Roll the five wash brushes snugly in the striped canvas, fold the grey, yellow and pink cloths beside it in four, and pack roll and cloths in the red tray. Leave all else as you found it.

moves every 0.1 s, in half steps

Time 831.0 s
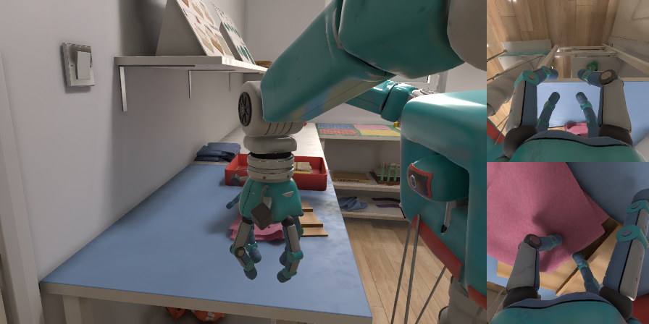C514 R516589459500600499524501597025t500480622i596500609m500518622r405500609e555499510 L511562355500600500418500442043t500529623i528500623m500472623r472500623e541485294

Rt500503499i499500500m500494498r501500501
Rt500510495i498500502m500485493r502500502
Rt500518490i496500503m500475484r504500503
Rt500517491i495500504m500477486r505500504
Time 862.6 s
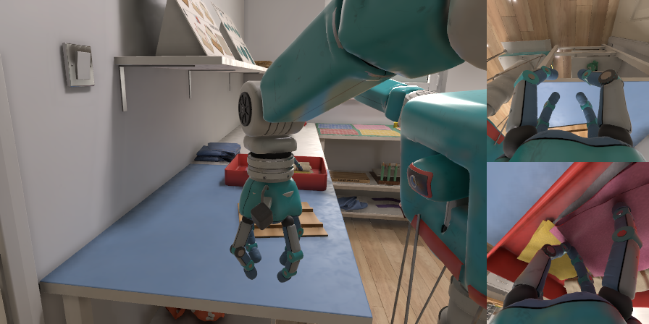C514 R534585541523597500502500600000t500497623i580500620m500506624r421500620e588503538 L511562355500600500418500442043t500529623i528500623m500472623r472500623e541485294

R504498495
R502498495
hold
hold
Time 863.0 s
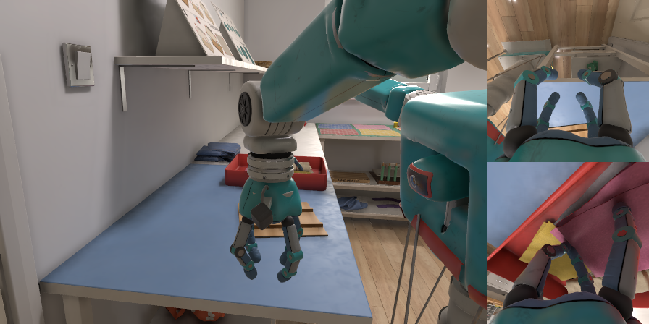C514 R534585540523597500502500600000t500497623i580500620m500506624r421500620e589503538 L511562355500600500418500442043t500529623i528500623m500472623r472500623e541485294

hold
R503494499t500512493i501500500m500482489r498500499
R503488499t500519487m500473480
R502482501t500522483i499500501m500469474r501500500
R502478501i497500502r503500501
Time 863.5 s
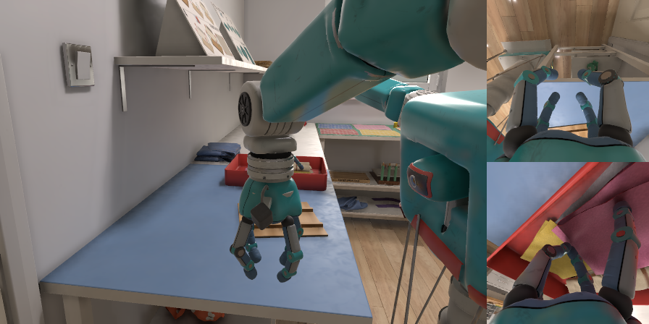C514 R534583540523597500502500600000t500498623i581500619m500505623r420500619e589502538 L511562355500600500418500442043t500529623i528500623m500472623r472500623e541485294

R502474501499500502500i496500502r504500502
R503470499t500521484
R503458499499498502500t500520484m500470474r502500501
R506448496500498504500t500514489i495500502m500477482r506500502
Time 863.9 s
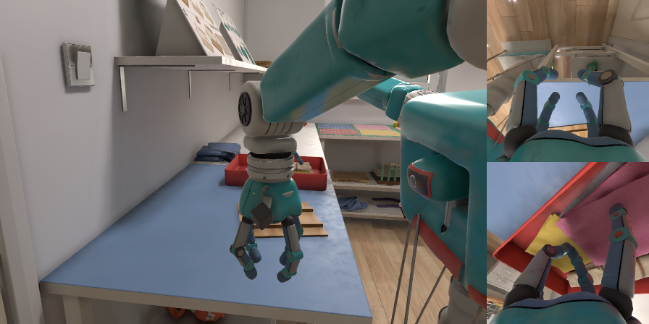C514 R534577540522598499501500600000t500498622i577500621m500505623r423500621e592500539 L511562355500600500418500442043t500529623i528500623m500472623r472500623e541485294

R508444488500498504500t500507494i494500503m500487491r506500503
R511448481500498504500t500503497i495500502m500492495r505500502
R509454469500498504500t500500498i503500499m500497497r496500499
R512462459500498504500t500495499i512500494m500503499r488500494
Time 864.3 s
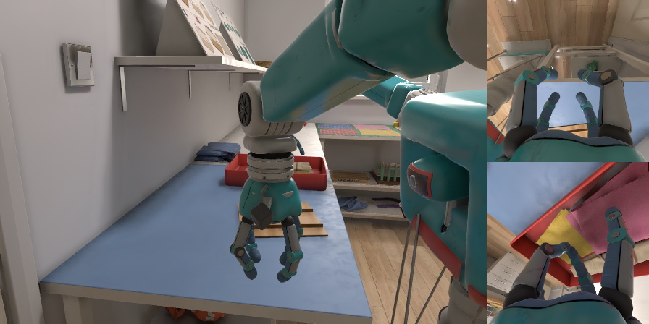C514 R536566536518598500500500600000t500496622i572500623m500505623r428500623e597497540 L511562355500600500418500442043t500529623i528500623m500472623r472500623e541485294

R514468454500498504500t500488500i520500488m500511501r482500490
R513474451499498506500t500490501i516500490m500509502r486500492
R514478449499498506500t500490501i511500492m500511502r489500493
R514480449500498504500t500494501i508500493r491500493
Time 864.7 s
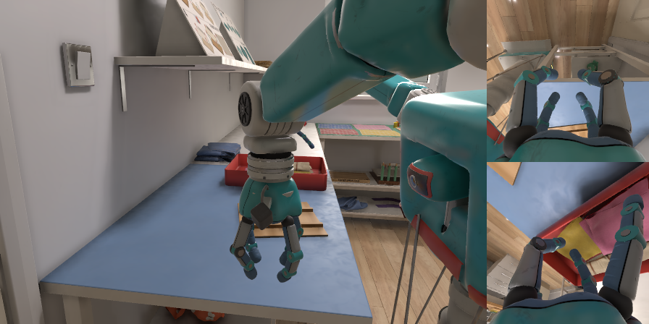C514 R538561526514599500498500600016t500485623i591500613m500514624r411500614e601496540 L511562355500600500418500442043t500529623i528500623m500472623r472500623e541485294

R515482447500496504500t500494500m500506500r493500494e508488497
R515484446498498505500i504500497m500505499
R517486446498498505500t500496500i502500499m500505499
R516488448500498504500t500496500m500505500
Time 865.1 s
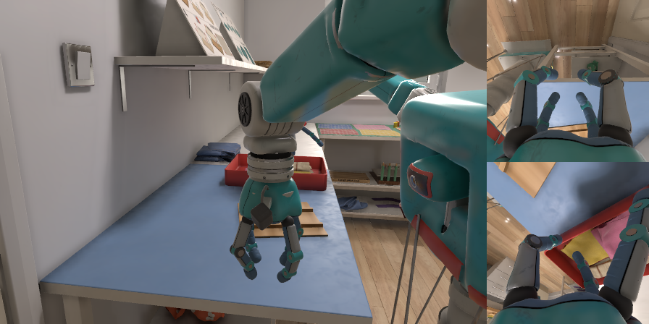C514 R541558514510599500496501600028t500479623i597500608m500520623r405500609e604494540 L511562355500600500418500442043t500529623i528500623m500472623r472500623e541485294

R516490448500498504500t500495500m500505500
R515492446500498504500t500495500m500505500
R515492446499498506500m500505500
R515494446t500496500m500505500
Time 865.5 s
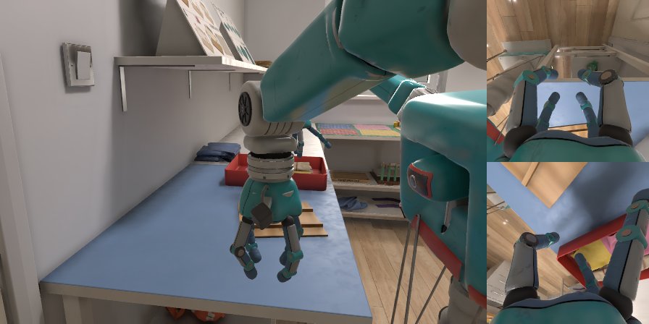C514 R544557503507600500494500600039t500474623i596500609m500526623r404500608e603493539 L511562355500600500418500442043t500529623i528500623m500472623r472500623e541485294

R515496447498496504500t500496500m500505500
R514496445498496505500t500496500m500504500
R514496445499498506500t500495500m500505500
R514496445500498504500t500496500m500504500e479482488
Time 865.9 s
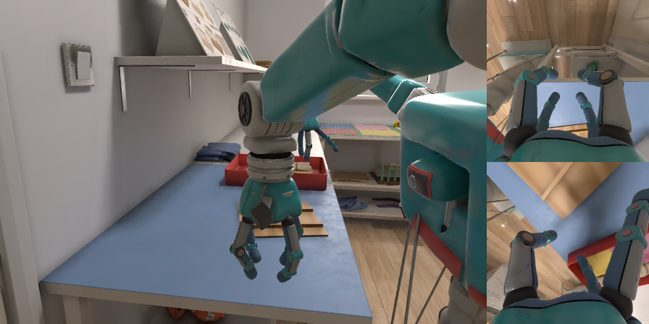C514 R547556491503600500492500600049t500469623i596500609m500531623r404500608e600492538 L511562355500600500418500442043t500529623i528500623m500472623r472500623e541485294

R513496447500498504500t500494500m500506500
R511498450500498504500
R508498468
hold
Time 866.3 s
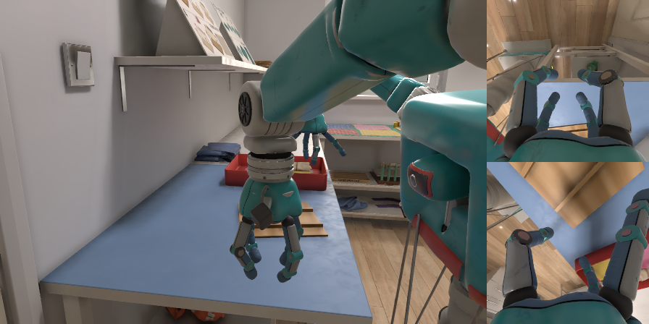C514 R549556481500600501491499600060t500463623i596500609m500536623r404500608e596488536 L511562355500600500418500442043t500529623i528500623m500472623r472500623e541485294

R503498499497500501500
R502498501
hold
hold
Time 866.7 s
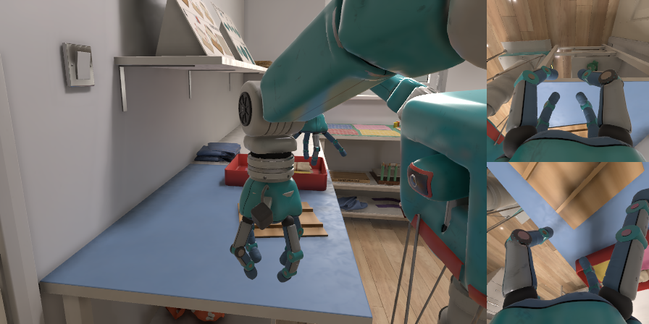C514 R549556481500600499491501600060t500463623i596500609m500537623r404500608e596489536 L511562355500600500418500442043t500529623i528500623m500472623r472500623e541485294

hold
hold
hold
hold
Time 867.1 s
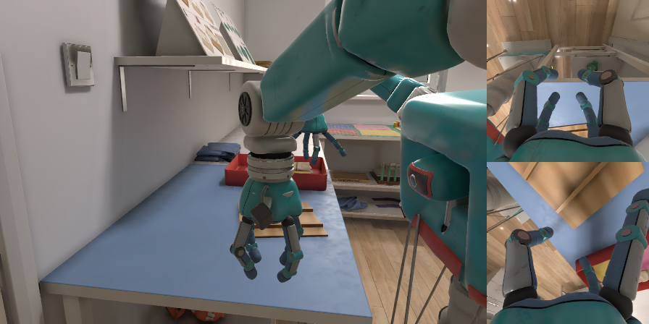C514 R549556481500600499491501600060t500463623i596500609m500537623r404500608e596489536 L511562355500600500418500442043t500529623i528500623m500472623r472500623e541485294

hold
hold
hold
hold
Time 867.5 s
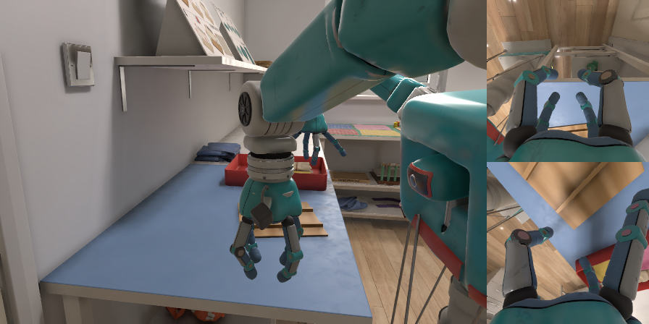C514 R549556481500600499491501600060t500463623i596500609m500537623r404500608e596489536 L511562355500600500418500442043t500529623i528500623m500472623r472500623e541485294

done
